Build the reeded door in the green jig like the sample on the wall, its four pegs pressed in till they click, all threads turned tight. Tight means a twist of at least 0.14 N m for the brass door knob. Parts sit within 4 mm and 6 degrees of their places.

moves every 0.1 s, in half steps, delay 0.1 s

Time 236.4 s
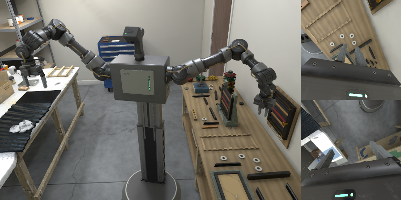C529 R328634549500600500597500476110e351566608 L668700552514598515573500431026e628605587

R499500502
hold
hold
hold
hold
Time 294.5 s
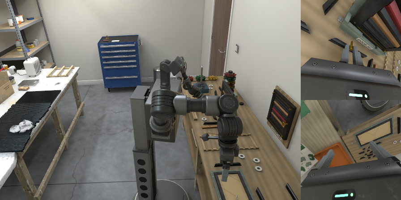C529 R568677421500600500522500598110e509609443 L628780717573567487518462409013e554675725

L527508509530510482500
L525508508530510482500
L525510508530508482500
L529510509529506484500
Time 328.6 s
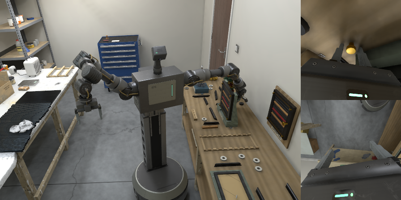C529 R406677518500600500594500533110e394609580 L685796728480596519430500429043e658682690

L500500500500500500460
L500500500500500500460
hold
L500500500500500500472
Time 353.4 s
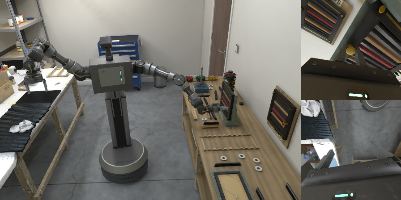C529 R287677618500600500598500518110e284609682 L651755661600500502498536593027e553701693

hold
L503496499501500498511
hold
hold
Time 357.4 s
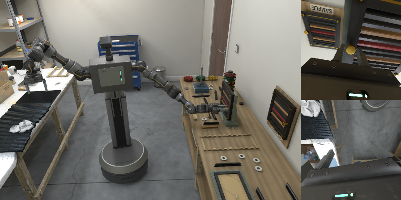C529 R287677618500600500598500518110e284609682 L650754661600500501499493600038e542736707

L499500497
L499502497
hold
hold
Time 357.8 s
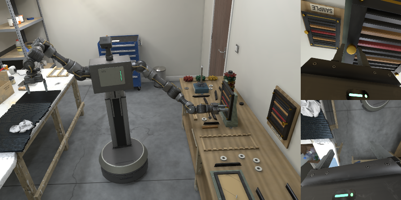C529 R287677618500600500598500518110e284609682 L650754661600500501499493600038e542736706

L500502500500500500463
hold
hold
hold
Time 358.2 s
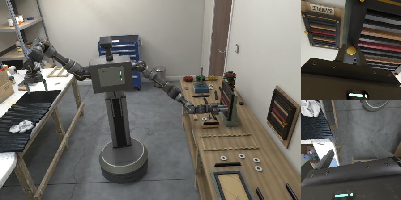C529 R287677618500600500598500518110e284609682 L650755661600500501499493600027e542736706

hold
hold
L498500499507500499500
L498500499545500501500
L501498498582500502500
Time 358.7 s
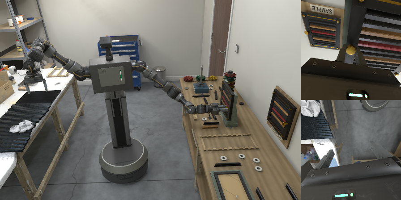C529 R287677618500600500598500518110e284609682 L650755661600499501498486599027e542735706

L501498498598500502500e521476520
L500498500601500501500
L502498501601502501500
L502498501601502501500
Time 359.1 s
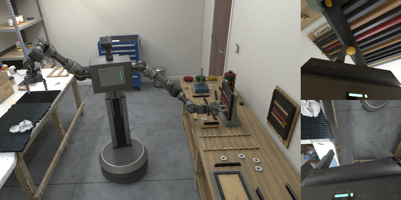C529 R287677618500600500598500518110e284609682 L650755661600500501499423563027e547730710

L500498500601500501500
L500498500601500501500
L500498500602500499500
L500498500599500500500
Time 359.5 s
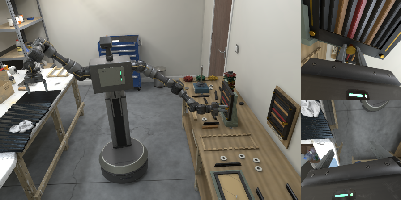C529 R287677618500600500598500518110e284609682 L650755661600501501501400500027e550726712

L502498501602500499500
L503496499602502499500
L501496498602502499500
L500496500601500501500
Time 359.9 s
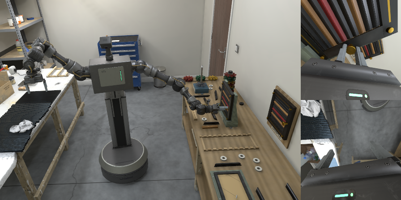C529 R287677618500600500598500518110e284609682 L651755661600500501501436423027e554718712

L500498500601500501500
L500496500601502501500
L499496497601502501500
L499498497601500501500
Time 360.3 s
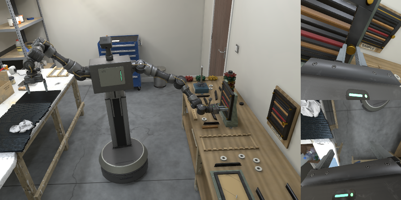C529 R287677618500600500598500518110e284609682 L651755661600500501501508400027e556713711

L499498497603500502500
L499498497603502502500
L499498497600502503500
L499498497600502503500
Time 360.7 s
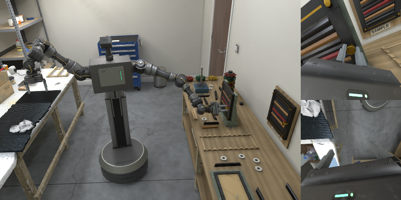C529 R287677618500600500598500518110e284609682 L651755661600499502501576435027e557708708

L499498497600500503500e500474475
L499498497602500504500
L499498497600500503500
L499498497600502503500
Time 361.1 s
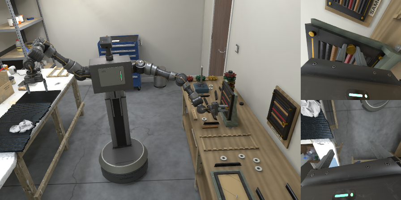C529 R287677618500600500598500518110e284609682 L651755661600499502501600498027e557704704

L499498497600500503500
L499498497600500503500
L499500497602500504500
L499498497594498502500
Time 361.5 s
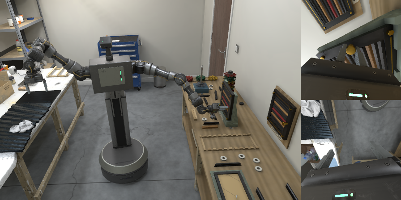C529 R287677618500600500598500518110e284609682 L651755661600500501500566575027e554701695

L500498500558498501500
L500498500518500500500
hold
hold
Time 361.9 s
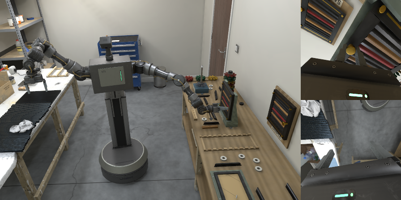C529 R287677618500600500598500518110e284609682 L651755661600500501499535594027e553701692

L500498500500500500511
hold
hold
hold
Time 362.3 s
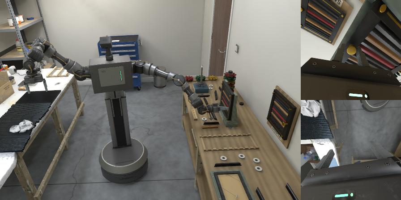C529 R287677618500600500598500518110e284609682 L651754661600500501499535594038e553701692

L498502499475500500500
L498502499435500500500
L500502500408500499500
L501500503399500499500
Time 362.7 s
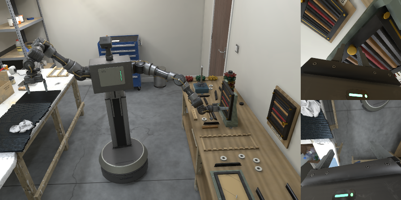C529 R287677618500600500598500518110e284609682 L651755661600500501499563578038e555701696

L499500502397500498500
L500500500398500496500
L500500500400502497500
L500500500399502499500
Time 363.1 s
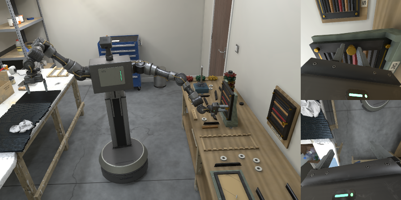C529 R287677618500600500598500518110e284609682 L651755661600500502500600510038e557703703

L502498501399500499500
L500500500400500497500
L499500502400500497500
L500500500397502498500
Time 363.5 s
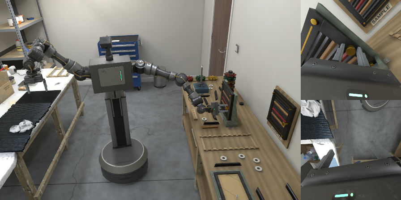C529 R287677618500600500598500518110e284609682 L651755661600500502501578438038e557707708

L500500500397502498500
L500500500399500499500
L500500500399500499500
L498502499397500498500
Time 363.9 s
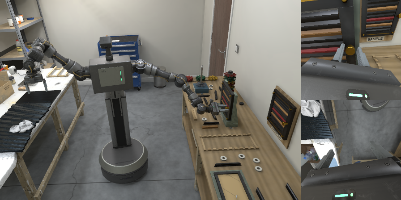C529 R287677618500600500598500518110e284609682 L651754661600500501501511401038e556712711

L500500500400500497500
L500500500400500497500
L500500500400500497500
L500500500399500499500
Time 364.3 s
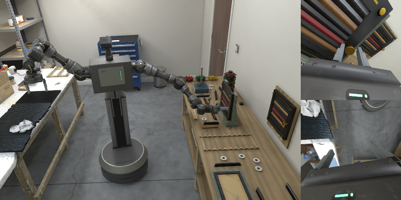C529 R287677618500600500598500518110e284609682 L651755661600500501501438421038e554718712

L500500500399500499500
L498500499400500497500
L498500499400500497500
L500500500399500499500
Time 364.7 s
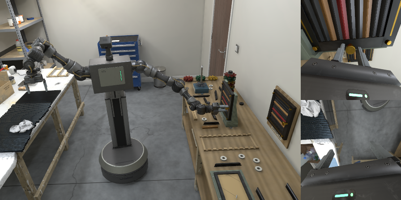C529 R287677618500600500598500518110e284609682 L651755661600500501500403478038e551724712

L500500500397500498500
L499500502400500497500
L498500499399500499500
L500498500397500498500
